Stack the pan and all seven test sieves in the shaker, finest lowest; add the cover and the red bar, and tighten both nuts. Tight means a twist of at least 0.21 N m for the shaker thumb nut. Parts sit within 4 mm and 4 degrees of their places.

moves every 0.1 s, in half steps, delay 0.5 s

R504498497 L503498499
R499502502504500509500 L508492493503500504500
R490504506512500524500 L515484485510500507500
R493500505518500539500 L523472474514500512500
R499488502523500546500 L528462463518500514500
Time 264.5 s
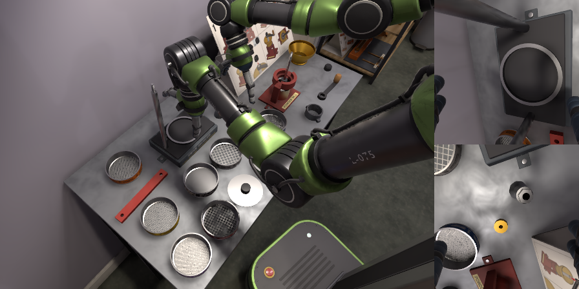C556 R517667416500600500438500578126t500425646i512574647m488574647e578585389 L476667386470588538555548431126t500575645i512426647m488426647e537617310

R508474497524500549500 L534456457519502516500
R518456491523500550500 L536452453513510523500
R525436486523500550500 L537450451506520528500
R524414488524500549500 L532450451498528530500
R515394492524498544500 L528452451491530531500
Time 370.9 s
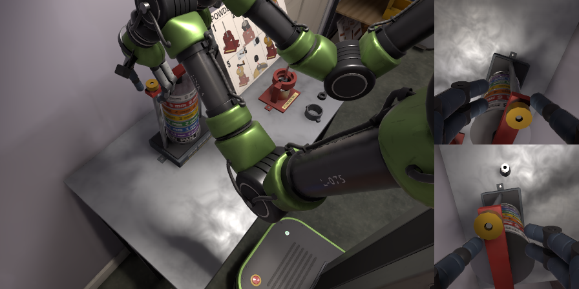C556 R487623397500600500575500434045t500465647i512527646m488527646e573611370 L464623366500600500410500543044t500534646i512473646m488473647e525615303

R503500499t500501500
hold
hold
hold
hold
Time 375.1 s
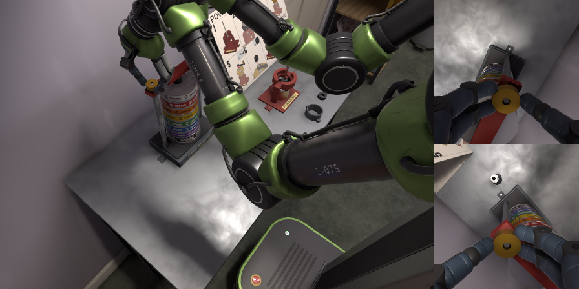C556 R488624404501600499533499406023t500478644i512517645m488519646e567608371 L463624372500600500403500524024t500523644i512481646m488482645e524613308

R502498496500614500500t500523490 L502498496500614500500t500474487m500520491
R502496496502632501500t500525488i500480491m500479491 L502498496500630500500t500479491i500518493m500517494
R502496496502624501500t500520492i500484494m500484494 L501496498502624501500t500486495i500512496m500511496
R501496498502564501500t500507498i500495498m500494498 L501496498504562502500t500495499i500504499m500504499
R501496498502488501500t500499500i500501500m500501500 L501498498502488501500t500501500i500499500m500499500
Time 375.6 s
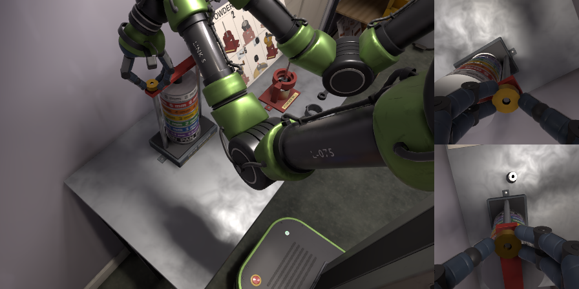C556 R488624404500600500572500431020t500480643i512517645m488518645e573611373 L463624372500600500403500477019t500520643i512483645m488484645e522610314

R500496500502424501500t500498500i500502500m500502500 L504498497502422501500
R500498500500388500500m500501500 L503498499500386500500
R501498498500370500500 L503498499499370502500
R503498499502378501500t500496502i500502501m500502501 L501498498499376502500t500501501m500500501
R502498501501440503500t500508498i500493498m500493498 L501498498499438502500t500492498i500507498m500507498
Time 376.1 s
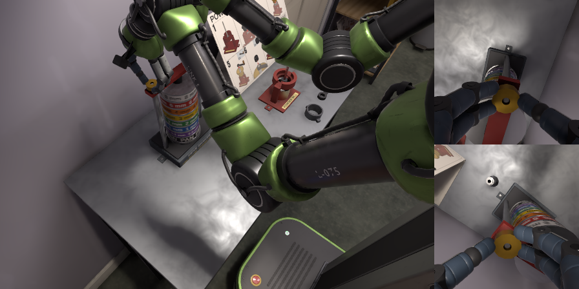C556 R488624404500600499507499400021t500479644i512516645m488518646e566606371 L463624372500600500413500549020t500520643i512483646m488483645e524614306

R503498499501514503500t500520492i500484494m500484494 L501498498499514502500t500482494i500515495m500515495
R502500496499578502500t500530485i500477490m500476490 L500498500500580500500t500473487i500521491m500523490
R502498496500614500500t500527487 L501498498500616500500t500474487i500522491
R502496496500632500500i500480492m500477491 L501498498500630500500t500478491i500518493m500519493
R501496498503624499500t500520492i500485495m500483494 L503496499502622501500t500486495i500512496m500512496
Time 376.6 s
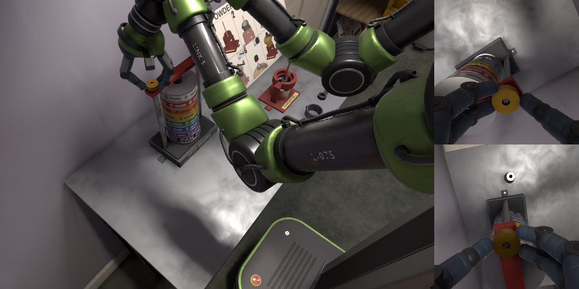C556 R488624404501600500578499437026t500476644i512519646m488520646e573611373 L463624372500600501405500469024t500522644i512482645m488481646e522610314

R501496498504564500500t500507498i500495499m500494499 L503496499504562502500t500495499i500504499m500504499
R501496498503488499500t500499500i500501500m500501500 L503498499504488502500t500501500i500499500m500499500
R500498500502424501500t500499500 L503498499502422501500t500501500i500498500m500498500
R500498500500386500500 L503498499500386500500
R500498500499370502500i500500499 L503498499499370502500
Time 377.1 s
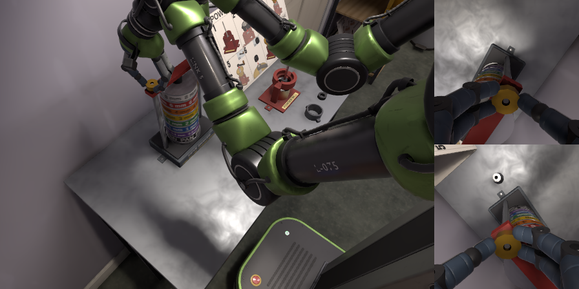C556 R488624404500600499524499403018t500481643i512515645m488517645e569608372 L462624372501600499406501533019t500520643i512484645m488484645e523613309

R501498498501378503500t500500501i500499500m500499500 L501498498499378502500t500503502i500498501m500499501
R501498498501440503500t500512497i500490497m500490497 L501498498499438502500t500492498i500507498m500509498
R503498499501514503500t500523491i500481493m500482493 L501498498497512501500t500480492i500516494m500518493
R503498499500578500500t500525488i500479491m500479491 L501498498498578499500t500471485i500523490m500525489
R503498499500614500500t500521490i500483493m500482493 L501498498500614500500t500476488i500520491m500521490
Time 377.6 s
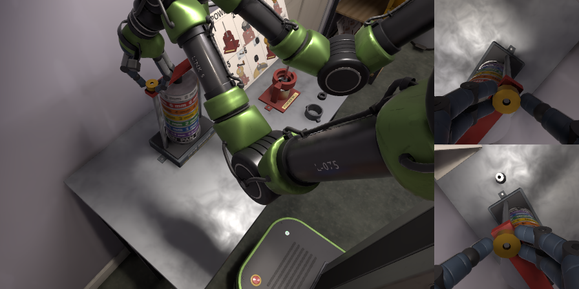C556 R488624404501600500551499414023t500477644i512517645m488519646e569609371 L463624372501600501400501504024t500523644i512482646m488481646e523612309

R504498497502632501500t500521491i500483493m500482493 L501496498502632501500t500477490i500519493m500521492
R503496499502624501500t500515494i500487495m500486495 L503496499502624501500t500483494i500515495m500516495
R503496499503562499500t500505499i500495499m500495499 L503496499501562503500t500494498i500505498m500505498
R503498499503488499500t500499500i500501500m500501500 L503496499501488503500t500501500i500499500m500499500
R503498499500422500500t500498500i500502500m500502500 L503498499502424501500t500501500i500498500m500498500
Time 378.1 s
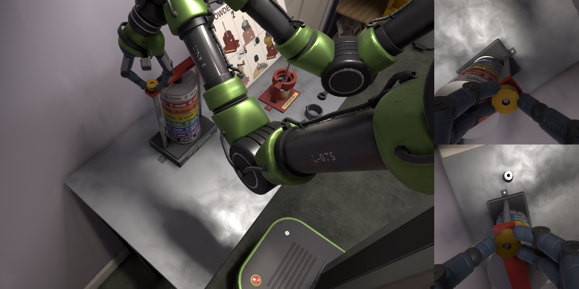C556 R488624404500600499560499420018t500481643i512515645m488516645e572610372 L462624372501600500400501493018t500519643i512484645m488483645e523611313

R502498501500386500500 L503498499502388501500
R502498501500370500500 L503498499500370500500
R503498499501376503500t500497502i500502501m500502501 L503498499499376502500t500499500i500502500m500503499
R503498499501438503500t500509498i500493498m500493498 L503498499499438502500t500487496i500511497m500513496
R501498498501514503500t500521492i500484494m500484494 L503498499499512502500t500476489i500520492m500521491
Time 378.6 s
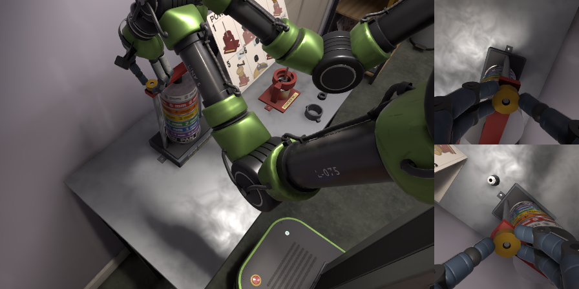C556 R488624404500600500516500401021t500479644i512517646m488517646e566607371 L462624372500600500408500540021t500521644i512483646m488482646e524614307

R501500498499578502500t500530485i500476490m500476490 L501498498500578500500t500473487i500522490m500523490
R502498496500614500500t500526487i500480491m500478491 L501498498500614500500t500477490i500518492m500518493
R502498496500632500500t500525488i500480492 L501496498500632500500t500484494i500513495m500513495
R503496499502630501500t500524489i500481492 L503496499501628503500t500482494i500515495m500515495
R503496499504592500500i500482493m500480492 L503496499503590504500t500480492i500516494m500517494
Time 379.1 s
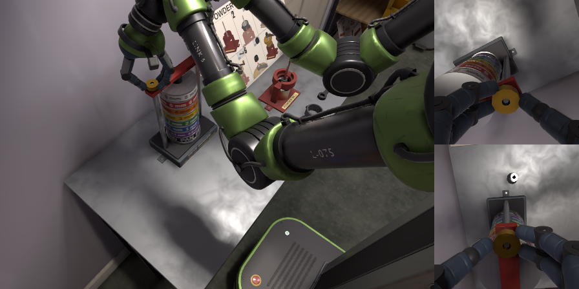C556 R488624404500600500579500438022t500479644i512517645m488518646e574611373 L463624372500600500405500468020t500520644i512484646m488483646e522610315

R503496499504548500500t500523490 L503496499504546502500t500478491i500518493m500518493
Rt500522490m500481492 Lt500480491i500516493m500516493
Rt500522491i500483493m500481493 L503496499500504500500t500482493i500515494m500515495
R502496501500502500500t500517494i500487495m500485495 Lt500484494i500513495m500513495
Rt500513496i500489497m500487496 Lt500485494
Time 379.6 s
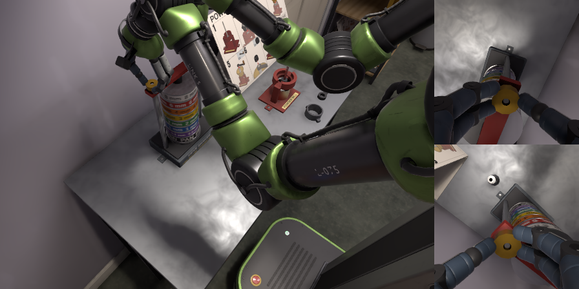C556 R488624404500600499507499400018t500481643i512515645m488517645e566607371 L462624372500600499413501549019t500520643i512485646m488483646e524613307

Lt500486495i500512496m500512496
Rt500515495i500488496m500486495 L503498499i500511496m500511496
R502498501500484500500t500508498i500494498m500493498 Lt500493498i500506498m500506498
R502498501500456500500t500500499i500500499m500499500 Lt500500499i500501500m500501500
R501498498500422500500t500499500i500501500m500502500 Lt500501500i500499500m500499500
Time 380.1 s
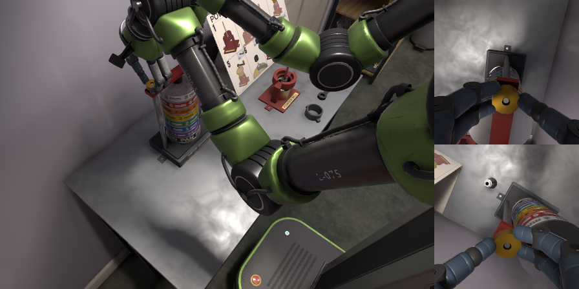C556 R488624404500600500494500400019t500480644i512515645m488517646e564605371 L462624372500600500420500560019t500520644i512485646m488483646e524614305

R501500498500394500500t500498500i500502500m500502500 Lt500502500i500498500m500497500
R503500499502374501500t500499500
R503500499501366503500 Lt500501500
R503498499501404503500t500508498i500493498m500493498 Li500499500
R502496501501478503500t500520492i500484494m500484494 Lt500499500
R503498499499550502500t500529486i500476489m500476490 Lt500498500
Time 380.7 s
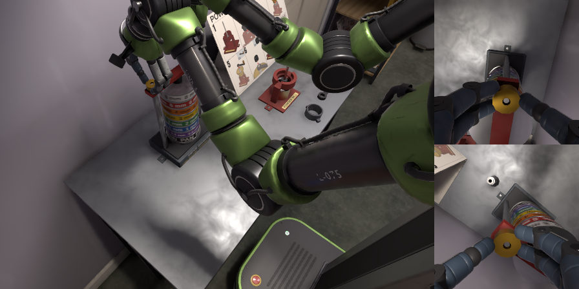C556 R488624404501600499516499401022t500479644i512517646m488518646e566607371 L463624372500600500420500560022t500522644i512483646m488482646e524614305

R503498499499600502500t500523490i500482493m500482493 Li500499499
R503498499500624500500t500517494i500486495m500486495
R503496499502634501500t500516495i500487496m500487496
R503496499503596499500t500508498i500493498m500493498 L503498499500484500500
R503498499503524499500t500500499i500499500m500499500 L503498499500456500500t500498500i500501501
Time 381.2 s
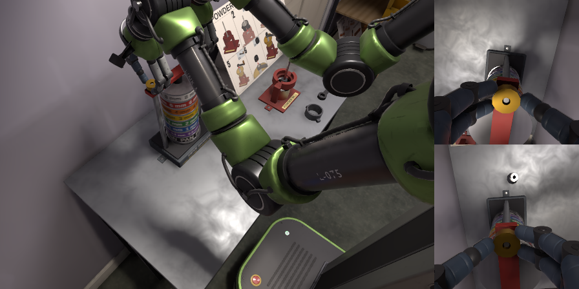C556 R488624404501600500579500439020t500479644i512516646m488517645e574611373 L463624372500600500420500560025t500523644i512481646m488480646e524614305

R503498499500452500500t500499499i500501499m500501499 L503498499500422500500t500498500
R502498501500402500500t500499499i500501499m500502499 L504498497500394500500t500498499i500501500
R502498501500376500500 L504498497500376500500
R503498499502366501500 L503498499499366502500
R503498499501404503500t500504500i500496500m500496500 L502496501499404502500t500497500i500503500m500504499
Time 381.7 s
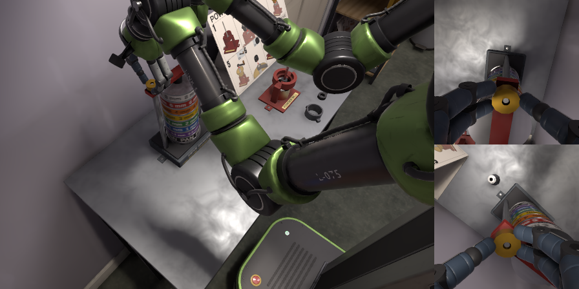C556 R488624404500600499509500400019t500480644i512516646m488517646e566606371 L462624372500600500418500558024t500522644i512481645m488480646e524614305

R503498499500476504500t500515496i500488497m500488497 L502498501499476502500t500485496i500512497m500513496
R503498499499550502500t500522491i500482493m500482494 L503498499499550502500t500475489i500521492m500521492
R502498496500598500500t500518493i500485494m500485495 L503498499500600500500t500473486i500523490m500522491
R501498498500624500500t500519493i500485494m500485495 L503498499500624500500t500475488i500521492m500519493
R503498499502634501500t500521492i500483494m500483494 L503498499500636500500t500478490i500518493m500516494
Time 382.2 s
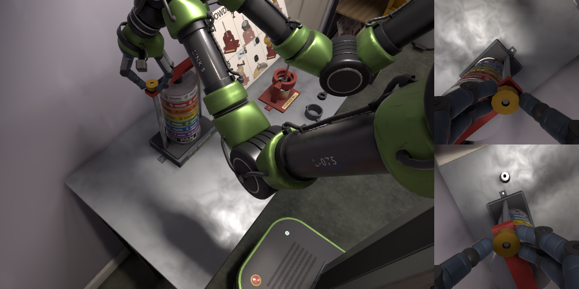C556 R488624404502600500567499426024t500477643i512518645m488519645e572610372 L463624372501600501401501484024t500521644i512482645m488479646e523611313

R503498499502598501500t500511496i500491497m500492497 L503496499501598503500t500489496i500509497m500508497
R503498499503526499500t500499500i500499500m500499500 L503498499501526503500t500500501i500500499m500501500
R503498499503452499500t500498500i500501500m500501500 L504498497502452501500t500502500i500499500m500499500
R502498501500400500500m500501500 L504498497502402501500t500502500i500498500m500498500
R502498501500376500500 L503498499500376500500
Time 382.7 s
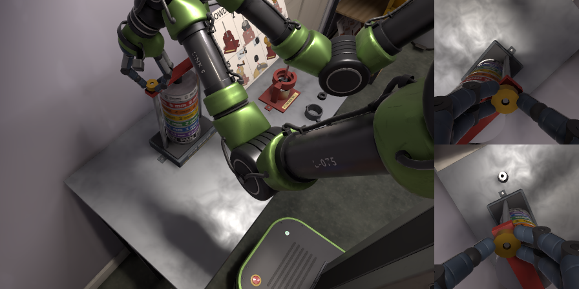C556 R488624404501600499552499415019t500480643i512516645m488516645e570609372 L462624372501600500400501503018t500519644i512484645m488483645e523612310

R502498501499366502500 L503498499499366502500
R502498501501404503500t500502500i500497499m500496499 L502498501499404502500t500491498i500507498m500508498
R501498498501476503500t500515496i500488496m500488496 L502498501499476502500t500480492i500517494m500517494
R501498498501550503500t500524490i500480492m500480492 L501498498500550500500t500472486i500523490m500525490
R502498496500600500500t500525489i500478491m500478491 L501498498500600500500t500478490i500517493m500519493
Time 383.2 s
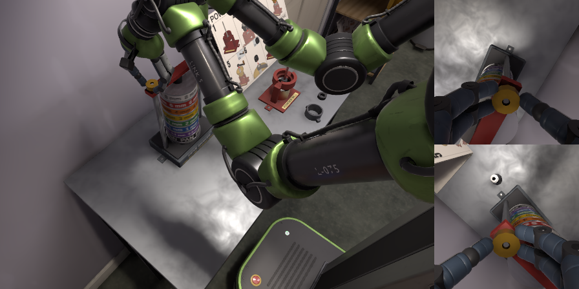C556 R488624404501600499533499405023t500477644i512517646m488518646e568608371 L463624372501600500403501524023t500522644i512482646m488481646e524613309

R502498496502624501500t500521491i500483493m500482493 L501496498500626500500t500483494i500513496m500514496
R502498496502634501500t500522490i500482492m500480492 L503496499502634501500i500513495m500514495
R503496499502598501500t500512496i500491497m500490497 L503496499501596503500t500491497i500507498m500508498
R501496498502528501500t500501500i500501500m500499500 L503496499503526504500t500499500i500500499m500500499
R497496501502454501500t500498500i500503500m500501499 L503498499502454501500t500501500i500498500m500498500
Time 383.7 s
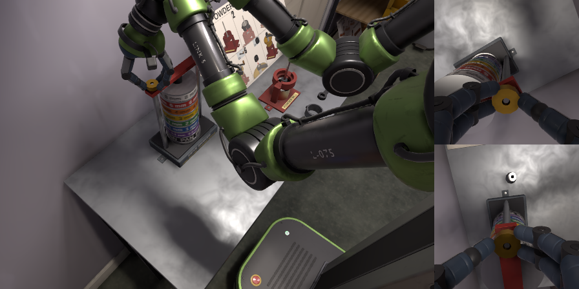C556 R488624404501600500576499435020t500479643i512516645m488517645e573611372 L463624372500600500404500471019t500519644i512484645m488483645e522610313

R497498501502402501500t500498500i500503500m500500499 L503498499500402500500t500501499
R498498499500376500500 L503498499500376500500i500498500m500499500
R501498498500368500500 L503498499499366502500i500499500
R500498500501406503500t500507499i500494499m500494499 L503498499499404502500t500497500i500502500m500503499
R502498501500476504500t500519493i500485495m500485495 L500496500499476502500t500485496i500512496m500513496
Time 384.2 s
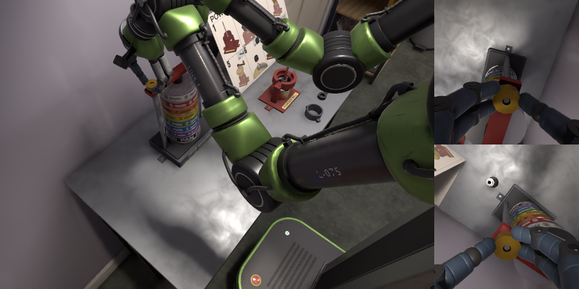C556 R489624404500600499508499400019t500480643i512514645m488518646e566607371 L463624372500600500412500548020t500520644i512484646m488483646e524614306

R503498499501550503500t500524490i500481493m500482493 L501498498500548500500t500475490i500521492m500522492
R504498497500600500500t500519492i500484493m500484494 L501498498500600500500t500473487i500522490m500523490
R502498496500624500500t500517493i500487494m500485494 L501498498500624500500i500521491
R501498498502634501500t500518493i500488495m500483494 L503498499502634501500t500476489i500519492m500521492
R499496497502612501500t500509497i500495498m500491497 L502496501502610501500t500488496i500510497m500511497
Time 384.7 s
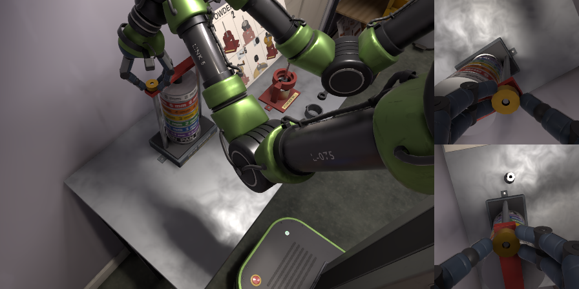C556 R488624404501600500578499437023t500477644i512517645m488518645e573611373 L463624372500600500405500469024t500522643i512482646m488480646e522610314

R499496497502568501500t500501500i500501501m500499500 L502496501504564502500t500500501i500500501m500500501
R494496499502516501500t500497500i500505501m500500499 L503498499502512501500t500501500i500499500m500498500
R494496499502472501500t500496500i500507501m500501499 L503498499502470501500t500502499i500498499m500497499
R494496499502436501500i500507501m500501499 L503500499500434500500t500502499i500497499m500497499
R495496497500404500500 L501500498500404500500
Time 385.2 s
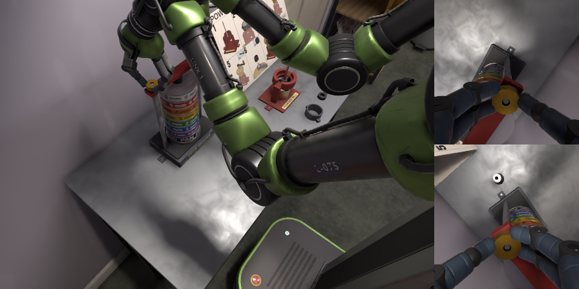C556 R488624404501600499535499406018t500480643i512512644m488518645e568608371 L462624372501600499403501524018t500519643i512485645m488483646e523613308

R496496498500400500500t500500502i500503502m500502501 L501498498500398500500t500498500i500501500m500502500
R499498497501416503500t500505502i500504502m500503501 L501498498499416502500t500486496i500512497m500512497
R501498498501448503500t500506499i500495499m500494499 L503496499499448502500t500475490i500521493m500521493
Rt500518493i500484494m500484495 Lt500473488i500523491m500523491
R503498499500498500500t500523488i500479491m500479492 L502498501500498500500t500473487i500523490m500523490
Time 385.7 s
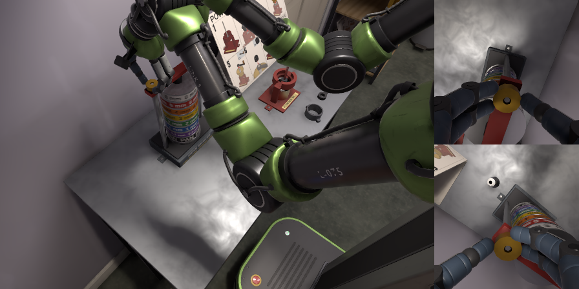C556 R489624404500600500515500401023t500478643i512514644m488521645e567607371 L463624372500600500409500542025t500523644i512482645m488480646e524614307

R501498498499510502500t500525487i500479490m500481492 L500498500500510500500
R501498498500534500500i500480491m500482493 L502498501500534500500m500523491
R504498497500566500500t500526487i500477490m500479492 L501498503500566500500
R504496497500594500500 L501498503500596500500
R502496496502610501500i500479491 L504498502502610501500
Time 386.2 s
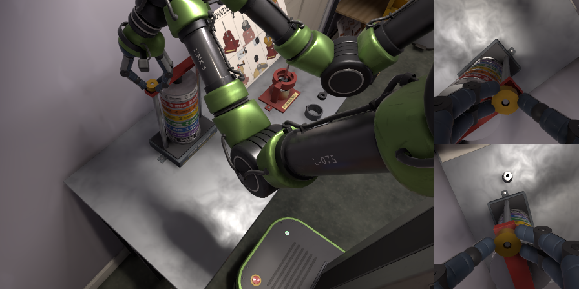C556 R488624404500600500564500423021t500480644i512516646m488519645e572610372 L463624372500600500401500489019t500520643i512485645m488482645e523611312

R499496497502594501500 L504496502502594501500
R499496497502560501500 L504496502504558502500
Ri500483492m500476490
Ri500483492m500476491 L505498503502510501500
hold
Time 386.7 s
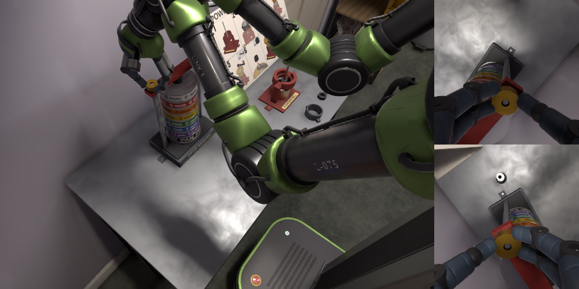C556 R488624404501600500543499410018t500481643i512514645m488518645e569608371 L462624372501600499401501513018t500519643i512485645m488482645e523613309

hold
R496496500t500513495i500492496m500488496 Lt500486495i500511496m500512496
R498496499t500501500i500501500m500499500 Lt500499500i500501500m500501500
R498494499t500499500i500502500m500501500 Lt500501500i500499500m500499500
R498492499i500501500 L504498502t500501500i500498500m500498500
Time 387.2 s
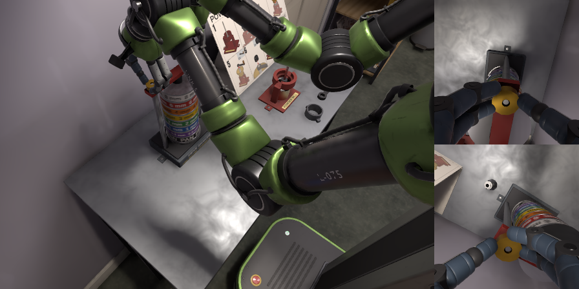C556 R489624404501600500495500400015t500482643i512509644m488519645e564605371 L462624372500600500419500559018t500520643i512485645m488483646e523614305

R498474499t500499500i500501500m500501500
R501454498t500498500i500503500m500502500 L502498501500496500500
R518444491502496501500t500486501i500520500m500512500 L503498499500472500500i500501499
R545450483500490500500t500477502i500533501m500520501 L503498499500442500500t500499499
R576470472500482500500t500471502i500535501m500527501 L505498498500408500500
R599486466500476500500t500470501i500532501m500529500 L504498500500382500500t500499499
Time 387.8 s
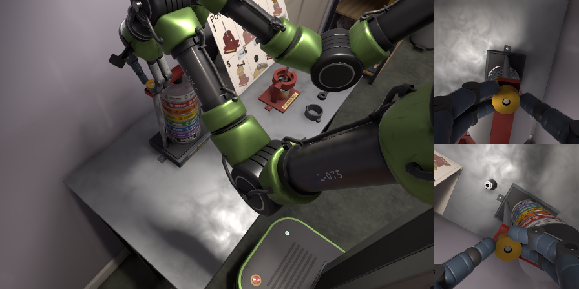C556 R489624404500600500494500400019t500480643i512510645m488521646e564605371 L462624372500600500419500559023t500522644i512483646m488481646e523614305

R611500461500474500500t500471500i500526500m500527500 L504498500499368502500t500498500
R608504461500474500500t500477500i500526500m500527499 L502496501499376502500t500505502i500497501m500502500
R590504466499478497500 L502496501499438502500t500493499i500506499m500507498
R567504474499482497500t500491499i500511499 L501498498497514501500t500481493i500515495m500516494
R541502483t500496500i500504500 L501500498497578501500t500471486i500523490m500523490
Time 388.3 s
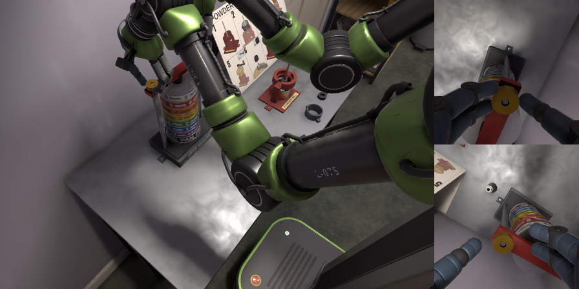C556 R494615401500600500500500400061t500460645i512538646m488538647e566607370 L462624372501600500406501533024t500522643i512483645m488479646e524613308

L501500498500614500500t500478490i500517493m500517493
L501498498502630501500t500479492m500517494
L501498498502628501500t500483493i500514495m500514495
L503498499502590501500t500494499i500505499m500505499
L503498499502540501500t500501500i500501500m500499500
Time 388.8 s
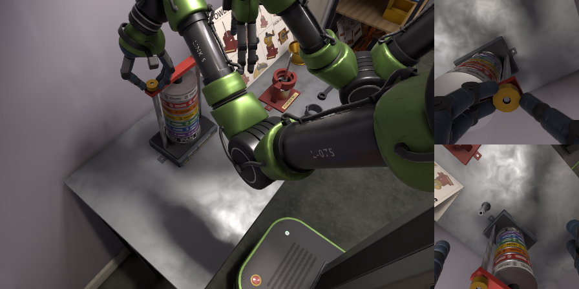C556 R515615394500600500518500402126t500427646i512572647m488573646e583616366 L463624372500600500404500471021t500521644i512484645m488483645e522610314

L499498497502490501500t500502500i500500499m500496500
L499500497502454501500t500502499i500500499m500495500
L499500497500420500500i500500499m500497500
L502498496500398500500t500504502i500498501m500502502
L503498499499406502500t500504502m500502501
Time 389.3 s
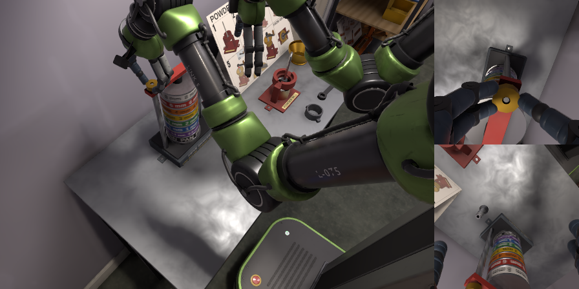C556 R518615393500600500519500402126t500425646i512574647m488574646e585617366 L463624373501600500415501553020t500520643i512483646m488485645e523614306

L503496499499430502500t500499501i500501500m500502500
L503498499499462502500t500484495i500512496m500511495
L501498498499488502500t500472488i500521491m500520491
L501498498500504500500t500473487i500522491m500521491
L501498498500518500500t500478491i500519493m500519493
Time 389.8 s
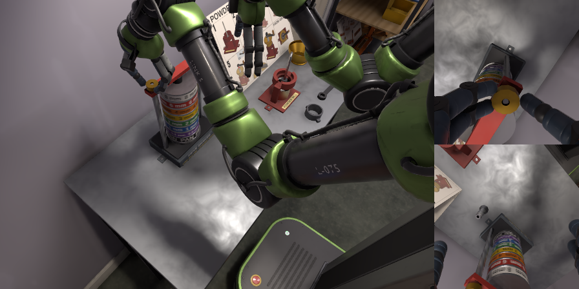C556 R517615392500600500519500402126t500425646i512574647m488574646e585617366 L462624372501600500402501520026t500524643i512481645m488480646e523613309

L503496499500550500500t500478490i500520492m500520492
L503496499500582500500t500477490i500521492
L503498499500604500500t500475488i500523490m500522491
L502498496500606500500m500520491
L502498496501576503500
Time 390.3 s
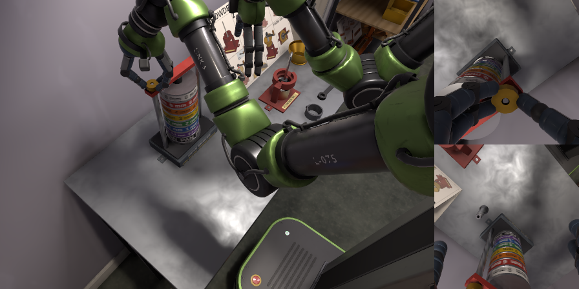C556 R517615393500600500519500402126t500425646i512574647m488574646e585617366 L462624372500600500400500490018t500519643i512484645m488483645e523611312

L502498496501542503500
L501498494
Li500526488m500516493
hold
hold
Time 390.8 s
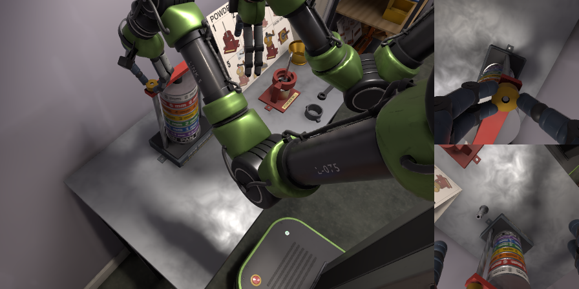C556 R518615393500600500519500402126t500425646i512574647m488574646e585617366 L463624373501600500410501544018t500519643i512483646m488485645e523613307

hold
R500498496
R497498492
hold
hold
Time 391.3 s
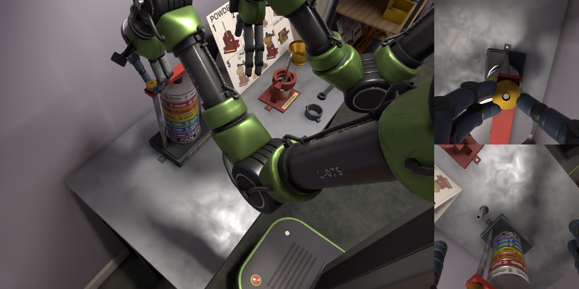C556 R518615393500600500519500402126t500425646i512574647m488574646e585617366 L463624373500600500420500560017t500519643i512482646m488488644e524614306

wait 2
L497498492500498500500t500484494i500517494m500509497
L497498492500492500500t500497499i500503499m500502499
L497498489500472500500t500501500i500499500m500499500
L498498490500450500500t500502500i500498500m500498500
L498498490500418500500t500502500i500497500m500497500
L499498493500396500500t500503502i500499500m500498501
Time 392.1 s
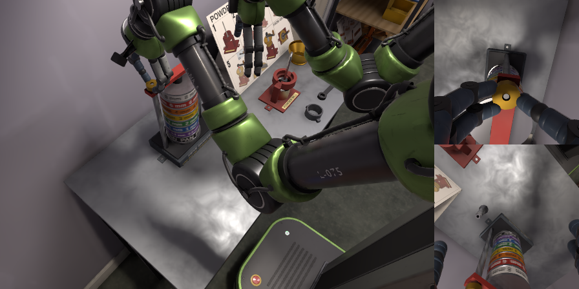C556 R517615392500600500519500402126t500425646i512574647m488574646e585617366 L463624373500600500420500560017t500519643i512482646m488488645e524614306

L498498495499404502500t500491498i500509498m500508498
L499498497499430502500t500479492i500519493m500518493
L501500498499464502500t500471486i500524490m500526489
L501498498499488502500i500521491m500526488
L502498501500504500500m500527488
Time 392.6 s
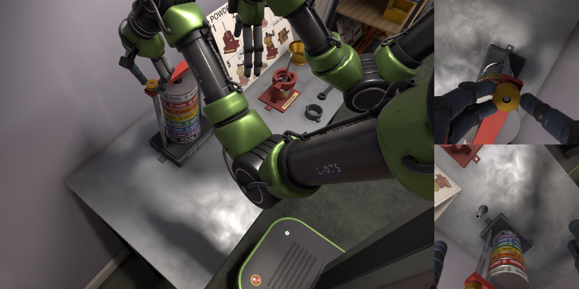C556 R517615392500600500519500402126t500425646i512574647m488574646e585617366 L463624373501600500404501528024t500523644i512479646m488483646e524613308

L502498501500518500500
L502498501500550500500
L502498501500582500500
L502498501500602500500t500479491i500516494m500523491
L503498499501604503500m500520492
